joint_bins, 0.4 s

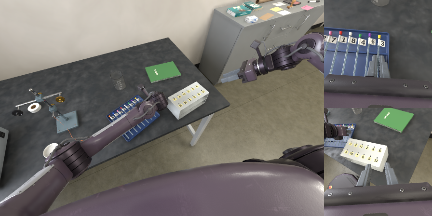R joints -13 81 18 93 -65 26 -125, 495 -415 200, 43 56 -70, 70 -70 -14, 30. L joints 43 3 -72 72 -1 -88 -85, 577 -25 21, 57 32 -76, 49 -87 0, 4. Torso joints 736. Camera 124 -21 635, 54 -14 -83, -25 -97 0

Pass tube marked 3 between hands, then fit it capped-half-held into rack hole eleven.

130 132 126 128 124 136 132 70 129 132 130 142 126 120 127 0 128
